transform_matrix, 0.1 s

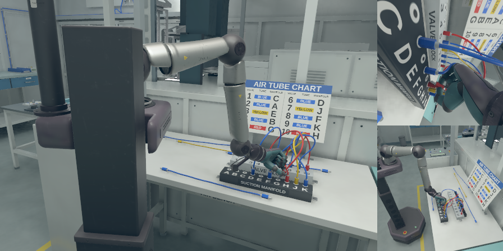R 326 -539 76, -29 -79 -54, 94 -35 1, 0, tips 18 35 106, 19 56 108, 6 45 63, -11 43 56, -22 42 51. Base. Camera -659 -224 554, 95 8 -29, 9 -100 2
matrix: 0.193 0.939 -0.287 0.326 0.506 -0.345 -0.791 -0.539 -0.841 0.007 -0.541 0.076; gripper: 0.000; thumb: 0.018 0.035 0.106; index: 0.019 0.056 0.108; middle: 0.006 0.045 0.063; ring: -0.011 0.043 0.056; little: -0.022 0.042 0.051
base: 0.000 0.000 0.000

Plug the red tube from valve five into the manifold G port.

matrix: 0.186 0.936 -0.299 0.329 0.496 -0.352 -0.794 -0.538 -0.848 0.000 -0.530 0.065; thumb: 0.020 0.059 0.090; index: 0.024 0.034 0.090; ring: -0.011 0.043 0.055
